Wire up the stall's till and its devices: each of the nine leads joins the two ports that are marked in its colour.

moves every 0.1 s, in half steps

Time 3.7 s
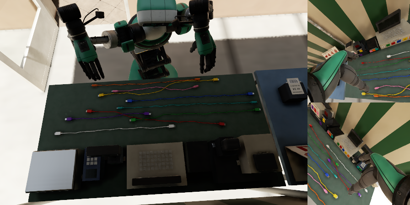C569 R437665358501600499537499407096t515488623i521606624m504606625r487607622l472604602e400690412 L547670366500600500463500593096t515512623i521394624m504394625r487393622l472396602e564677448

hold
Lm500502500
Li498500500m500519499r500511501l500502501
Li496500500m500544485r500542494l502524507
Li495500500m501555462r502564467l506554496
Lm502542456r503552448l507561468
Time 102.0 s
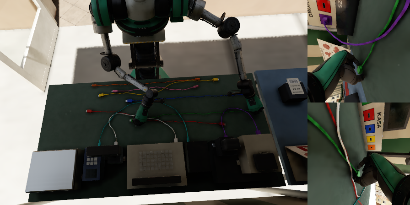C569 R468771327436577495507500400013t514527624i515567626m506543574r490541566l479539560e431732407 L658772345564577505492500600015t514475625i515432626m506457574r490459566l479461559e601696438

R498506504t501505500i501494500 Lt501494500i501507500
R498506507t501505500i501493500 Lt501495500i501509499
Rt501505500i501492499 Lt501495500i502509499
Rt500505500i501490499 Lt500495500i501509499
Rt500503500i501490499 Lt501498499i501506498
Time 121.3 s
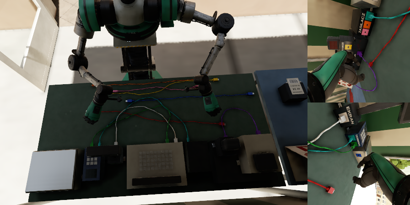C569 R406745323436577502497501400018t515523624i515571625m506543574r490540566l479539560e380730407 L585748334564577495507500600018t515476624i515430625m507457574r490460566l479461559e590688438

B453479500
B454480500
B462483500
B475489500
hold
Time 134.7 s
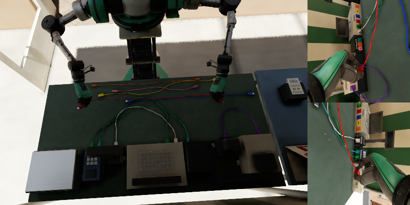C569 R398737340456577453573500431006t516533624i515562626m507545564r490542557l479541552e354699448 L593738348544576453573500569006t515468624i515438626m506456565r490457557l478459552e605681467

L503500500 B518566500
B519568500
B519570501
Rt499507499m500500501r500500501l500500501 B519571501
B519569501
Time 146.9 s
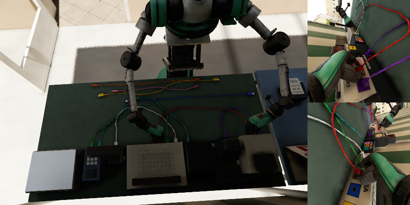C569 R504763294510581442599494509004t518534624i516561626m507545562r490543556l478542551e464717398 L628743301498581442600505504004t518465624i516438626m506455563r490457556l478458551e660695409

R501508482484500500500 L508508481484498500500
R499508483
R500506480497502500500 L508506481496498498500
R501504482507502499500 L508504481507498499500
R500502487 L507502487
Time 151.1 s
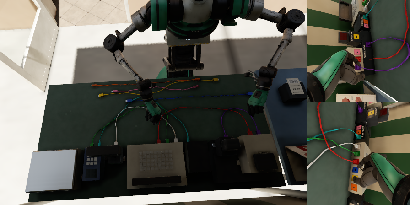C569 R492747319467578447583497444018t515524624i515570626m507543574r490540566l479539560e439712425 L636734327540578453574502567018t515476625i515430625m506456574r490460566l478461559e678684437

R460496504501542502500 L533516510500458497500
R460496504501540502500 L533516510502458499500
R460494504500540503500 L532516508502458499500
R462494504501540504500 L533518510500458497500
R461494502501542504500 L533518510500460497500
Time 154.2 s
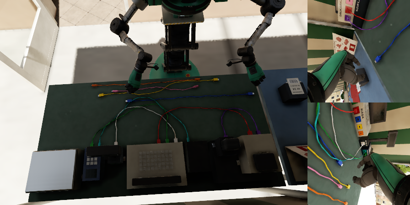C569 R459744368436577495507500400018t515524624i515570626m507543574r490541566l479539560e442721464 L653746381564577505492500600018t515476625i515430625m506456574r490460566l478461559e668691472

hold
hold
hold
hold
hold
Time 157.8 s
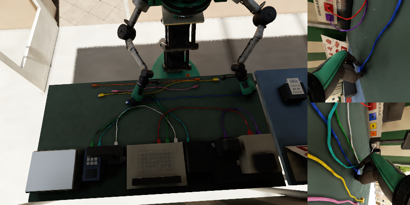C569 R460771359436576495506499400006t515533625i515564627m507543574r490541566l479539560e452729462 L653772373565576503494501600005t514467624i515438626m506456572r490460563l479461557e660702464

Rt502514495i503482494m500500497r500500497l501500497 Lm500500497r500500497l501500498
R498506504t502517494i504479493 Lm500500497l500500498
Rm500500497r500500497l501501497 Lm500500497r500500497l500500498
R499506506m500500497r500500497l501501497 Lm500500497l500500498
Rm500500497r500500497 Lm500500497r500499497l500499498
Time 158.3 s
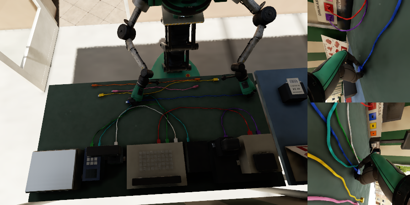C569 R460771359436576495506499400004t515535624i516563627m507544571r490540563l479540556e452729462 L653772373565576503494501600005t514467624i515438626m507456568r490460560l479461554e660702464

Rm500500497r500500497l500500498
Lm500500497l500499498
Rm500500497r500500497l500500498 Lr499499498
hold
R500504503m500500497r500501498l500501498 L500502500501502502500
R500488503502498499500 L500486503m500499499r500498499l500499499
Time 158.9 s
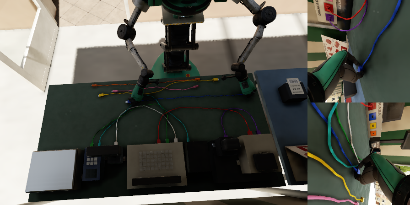C569 R460771359436576495506499400004t515535624i516563627m507544565r491540558l479540552e452729462 L653772373564576503494501600005t514467624i515438626m507456563r490458556l478459551e660702464

R500468503502494499500 L500466503501506502500
R499450506502482499500t501513496i501483494m500501498r499501499l500501499 L500448503500518500500t502488496i502514496
R499444508503470500500t501509498i501487496 L498446507500530500500t501492498i501510498
R501444512500462500500i501488497m500501500r499501499e441458526 L496446511500536500500t501493498i501508498m500500501r500500501l501500501
R501446512500460500500r500501500l500500501 L496446511500538500500t501492498i501509497r500501501
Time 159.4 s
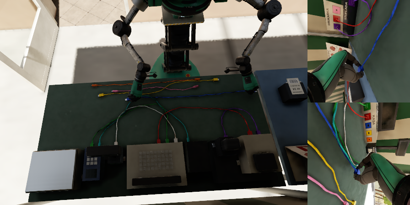C569 R461760361438577484524500403005t515533625i516562626m507545563r490542557l478542551e443723466 L652761373564577492512500599006t515467624i515438626m507455563r490457556l478458551e666696471

R501448512500460500500t501511497i502487496 L496446511500540500500t501491497i502511496
R503446510502460499500t501513496i502485495r500501500 L496448511502540499500t501489497i502512496
R503448513502460499500t501514496i502484495m500500499r500501499l500500499 L495450514502538499500t501487496i502513496r500499499
R503446513502460499500t501516495i503483494 L495448514501538502500t501486496i502514496m500500499
R500448513500460500500t501517495i503482494 L495448514501538502500t501487496i502513496l500500499
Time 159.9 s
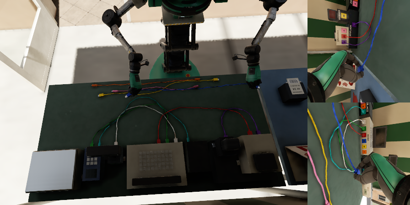C569 R462747363447576464557500418005t515533625i515562626m507545563r490543556l478542551e430709473 L650748376558576471545500589006t515467624i515439626m507455563r490457556l479458551e673688483

R499448511500462500500 L496450511500538500500t501486496i502515496
R499456508502468499500 L497458510500532500500t502485495i503516495
R499466506500474497500 L498466507498524501500
R500482503t501515495i503484495 L500482503500514500500t501487496i502514495
Rt501513496i503485496 Lt501492498i501510497
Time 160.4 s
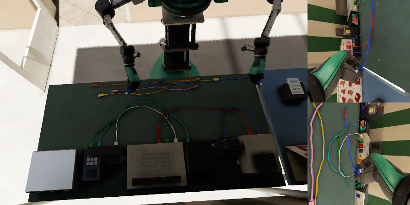C569 R462737364458576451575500434005t515533625i515562626m507545563r490543556l478542551e424696477 L649739377549576458565501576005t515467624i516439626m507455563r490457556l478458551e675683491

R500500500t500509497i501490497 L500500500t501494498i501508497m500500501r500500501l500500501
Ri501489497m500500501r500500501l501500501 Lt500493498m500500502r500501501
Rm500500502r500499501 Li501508498
Lr500501501l501501501
hold
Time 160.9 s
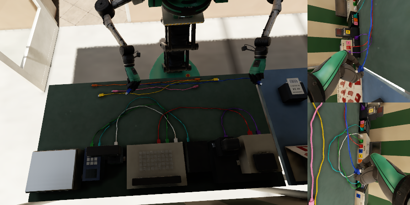C569 R462737365458577451575499434005t515533625i515562627m507545564r490542557l478542552e424696477 L649738377549576457566500575006t515468624i515438626m507455564r490458557l478459552e675683491

hold
B500499500
B502495500
B504488500
B507479500
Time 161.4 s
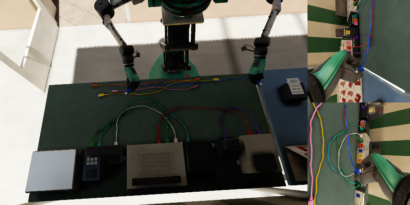C569 R461737364458576451575500434005t515533625i515562627m507545564r490542557l478542552e422696476 L648738377548576457566500575006t515468624i515438626m507455564r490458558l479459552e673683490

L493498498500500500500 B510471500
B513463500
B516457500
B518450500
L499500498 B520445500
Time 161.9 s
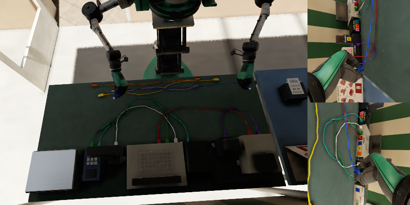C569 R442737356458576451575500434005t515533625i515562627m507545564r490542557l478542552e403696468 L629738368548576457566501575006t515468624i515438626m507455564r490458558l479459552e654683482

B521440500
B522436500
R497500500500498500500 B523432500
B525430500
B526429500
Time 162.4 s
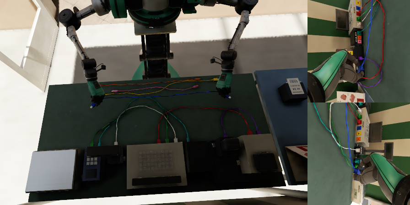C569 R413737343458576451576500435005t515533625i515562627m507545564r490542557l478542552e371696454 L600738356548576457566500575006t515468624i515438626m507455564r490458558l479459552e622683468

B526428500
B525429500
B524431500
B523433500
B522436500
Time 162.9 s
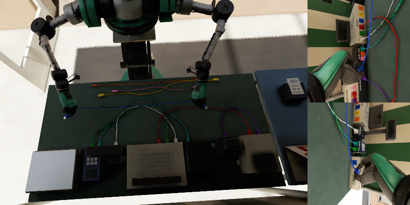C569 R375737326458577451576500435005t515533625i515562627m507545564r490542557l478542552e337696439 L562738339549576457566500575006t515468624i515438626m507455564r490458558l479459552e588683453

B521441500
B519446500
B517452500
B515458500
B512466500
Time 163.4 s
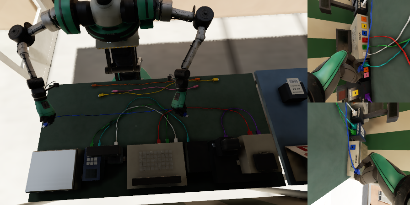C569 R349737314459577451576499435005t515533625i515562627m507545564r490542557l478542552e311696427 L536738327549576457566500575006t515468624i515438626m507455564r490458558l479459552e562683441

B509473500
B507481500
B504489500
hold
hold
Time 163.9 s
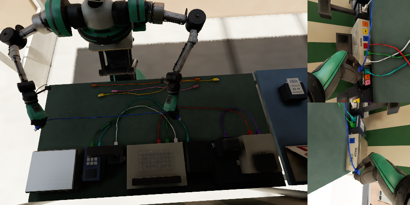C569 R340738311459577451576499435005t515533625i515562627m507545564r490542557l478542552e302696423 L527738323549576457566500575006t515468624i515438626m507455564r490458558l479459552e553683437

hold
hold
hold
hold
R500500500
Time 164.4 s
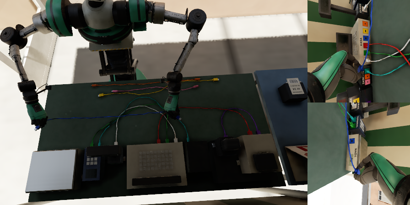C569 R341737311458577451576500435005t515533625i515562627m507545564r490542557l478542552e302696423 L528738323548576457566500575006t515468624i515438626m507455564r490458558l479459552e553683438

hold
hold
hold
hold
R514504499500492500500 L485502497500508500500
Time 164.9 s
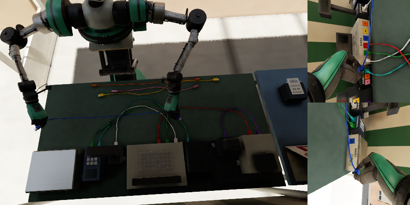C569 R341737311458576451576500435005t515533625i515562627m507545564r490542557l478542552e302696423 L528738323548576457566500575006t515468624i515438626m507455564r490458558l479459552e553683438

R533506497500484500500 L470506491500518500500
R552510492500474500500 L453512486501530502500
R561514490499468498500 L444514483501538502500
R568518490499466498500 L437514481501540502500
R569518491499464498500 L434514480501540502500
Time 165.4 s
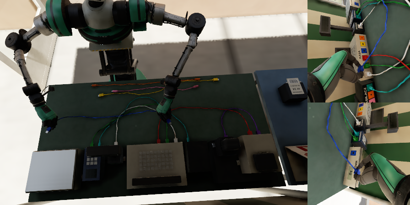C569 R354740309470576443588499453006t515533625i515562627m507545564r490542557l478542552e305702420 L516741320536577447583500556006t515468624i515438626m507455564r490458558l479459552e552685433

R571516490499464498500 L434514480500542503500t500493498i502509497m500501501
R568516490499464498500i502488497r500500501l500499501 L436514479498542501500t500492498i502510497
R569518487499464498500t500511497i502487496 L439516477500542500500t500490498i502511497m499500500l500499500
R565520482499464498500t500510498i502488497 L441520473501542502500t500491498i501509497m500499499r499499499
R560526476500466500500 L446524466501542502500t501491498
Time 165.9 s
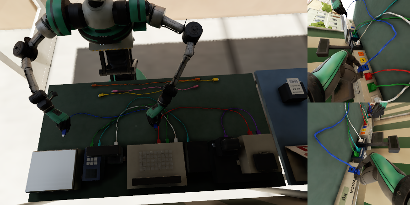C569 R374745305492576435599498486006t514533625i516562627m507545564r490542558l478541553e312710411 L497746313511578438598501520006t513468624i516439626m507455564r490457557l478459552e548689422

R552528469500468500500t501512497i502487496r500500499l501501499 L453528463501540502500t502490497i501510497m500500499
R536530464499476498500t502514496i502486495m500500499r500501498 L468528459498530501500t502488497i501512497l500500499
R519528465499486498500t502515495i502485495l500501499 L485526461498516501500t502487496i502513496r500500499
R506516478t502517494i502484494 L496518475500506500500t501492498i501509498m500500499
R501504492500498500500t501512496i501488496m500500499 Lt502492498m500500501l501500500
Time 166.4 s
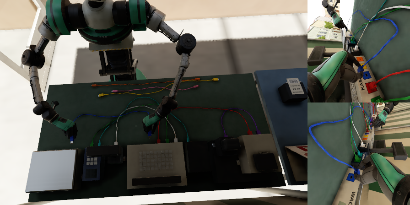C569 R381752297502576435600498500005t515533625i516562626m507545564r490543556l478542551e322716403 L491753304499578437600502502006t514468624i515439626m507455563r490457556l478458551e540696410

Rt501509497i501490497 Li501508498r500500501l501500501
Rm500500501r500499501
Rl501499501
hold
hold
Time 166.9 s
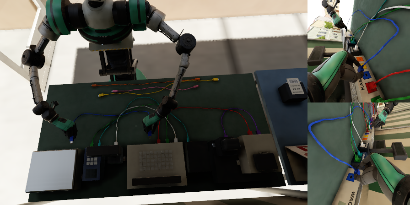C569 R381752297502576435600498501006t514532625i515562626m507545564r490542557l479541552e322716402 L491752304500578437600502502006t514468624i515438626m507455564r490457557l478458552e540696410

R497500500
hold
hold
hold
R499512498500502500500t502512497i501488497 L502512496t501490497i501511496
R496526495t502513497l500501500 L504526492500498500500i502511496m500500499r500500499e491506489
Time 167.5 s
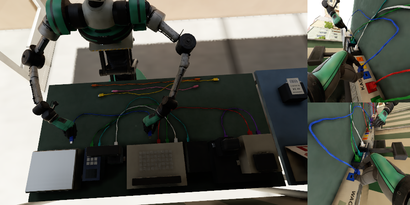C569 R380752297502576435600498501006t515533625i515562626m507545564r490542557l479541552e322716402 L491752304500578437600502502006t514468624i515438626m507455564r490457557l478458552e540697410

R494542489500504497500m500500499r499501499l500501499 L506542485501496502500l500500499
R493546485500504497500i502487496 L507546479t502489497
R498540481500504497500 L503542478502498503500i501510497m500500499
R502524480502504499500 L497528477500498503500
R505512484 L496514482
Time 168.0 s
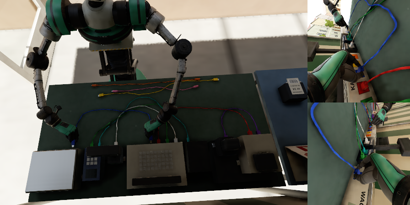C569 R380762293501576435600496497005t515533625i515562627m507545563r489543557l478542551e327720401 L492763299500579438600504504006t515468624i515439626m507455563r490457556l478458551e534702405

R503504490500502500500 L497506490500498500500
R502500496 L498500494
hold
hold
hold
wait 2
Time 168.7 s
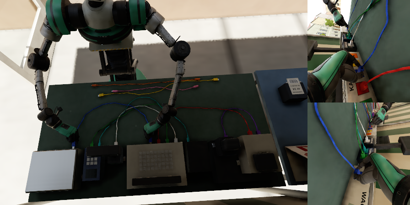C569 R380763292501576435600496496005t515533625i515562627m507545563r489543557l478542551e328720400 L492764297500579438600504505006t515468624i515439626m507455563r490457556l478458551e533702404

R501498502
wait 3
R500500497500498500500 L497500500500498500500
R502500493501494502500 L496500498500498497500
R504500492 L496502495
R502502493 L498502494
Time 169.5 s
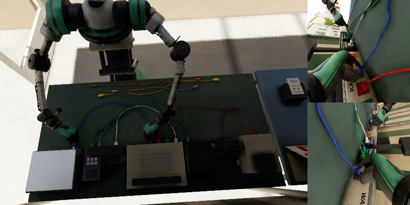C569 R380763291502577436600496499005t515533625i515562627m507545563r489543557l478542551e329720398 L491764297502579438600503506006t515468624i515439626m507455563r490457556l478458551e532702403

R502502493 L498502494
R501502494 L498500494
R501500494 L501500494
R498498494 L502498493
R498498494 L502498493
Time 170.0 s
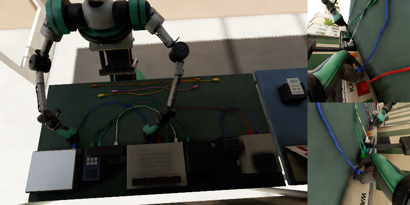C569 R381763289502577436600496499005t516533625i515562626m507545563r489543557l478542551e331720397 L491764295501579438600503506006t515468624i515439626m507455563r490457556l478458551e531703402

R498500494t499515495i502485495r500500499 L502500493t501488497i502511497r500499499
R498500494t500517495i503483495 L503500495500498500500t500486496i502513496
Rt500519494i503482494 Lt500484495i502515495
Rt500520493i503480493 Lt501483494i503518494
Rt500522492i504477491 Lt501481493i503519493
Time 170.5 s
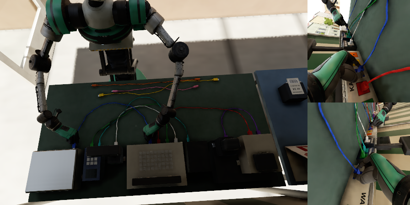C569 R381763289502577436600496499005t516534625i515562627m507545563r490543556l478542551e331720397 L491764295502579439600503506005t515467624i515439626m507455563r490457556l478458551e531703402

R499500493t501526490i505473489 L502500493500500500500t502476491i505524490
R497500490506500501500t502531486i506467485 L503500490503500500500t503470487i506530486
R497498487510498500500t502532485i505467484 L505498486506502501500i506531486
R496496482511498501500 L506498482508502501500t502469486
R497498480508498501500 L508500481507502499500i506531485
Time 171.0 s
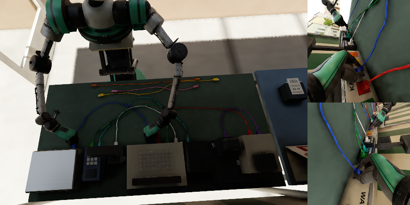C569 R380763288503579439600496500004t516535625i516562626m507545563r490543556l478542551e333718394 L491764294501581441600503505004t515466624i515439626m507455563r490457556l478458551e528702399

R496502482497500500500 L506502482496500498500
R495506484486500498500 L508508484484500500500
R496512485479502499500 L507512487479498499500
R496512485479502499500 L507510487479498499500
R496506485494502499500 L506506485493498498500t502471487
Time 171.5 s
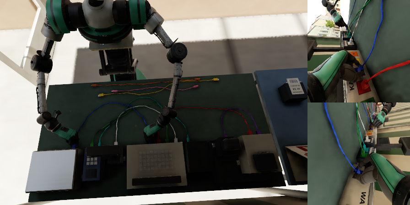C569 R380763287504574433600496501003t517535624i516562627m507545563r490543556l478542551e333721396 L492765294500575434600503504004t516466624i516439626m507455563r490457556l478458551e529705402

R496498482508502501500 L506500482507498499500e491486482
R495498481511502501500 L506500482510498500500
R496500482
hold
L507502487500498500500
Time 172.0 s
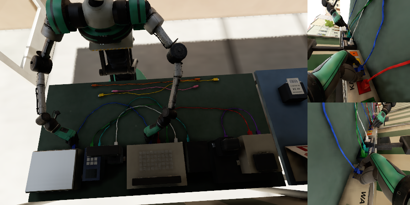C569 R380763287504577437600496501003t517535624i516562627m507545563r490543556l478542551e333719394 L492765293500578437600503504004t516466624i516439626m507455563r490457556l478458551e528703400

hold
hold
R492500481506494501500 L503502485504492499500
R491498479510490500500 L502500480509486498500
R494496477513498500500t500530486i505465483m499500499 L506500478512494499500
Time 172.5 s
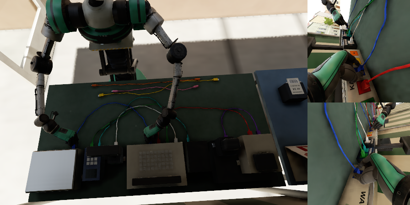C569 R380763287506580440600496505003t518536624i516563627m507545563r490543556l478542551e335718392 L492764293502580440600503508004t516466624i516439626m507455563r490457556l478458551e528702399

R498498478511512501500t501531486 L510502480510506500500
R502504480500520503500 L512504483498514501500
R502508486486518501500 L512506486484514500500
R497510490477506500500 L509510488478502497500
R494510489479494499500 L506512488479490499500
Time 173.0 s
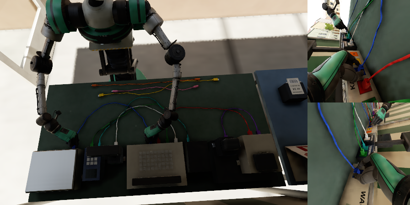C569 R380763286501578437600496497003t517535624i517562627m506545562r490543556l478542551e334719394 L492764292498577437600503500003t517465623i516438626m507455563r490457556l478458551e526704398

R495506487494492499500 L505508486494490499500t502472488i506533484
R495502484510498500500t503531486 L506504482510494500500
R496500482511500501500
R496502485 Li506533485
L508504484
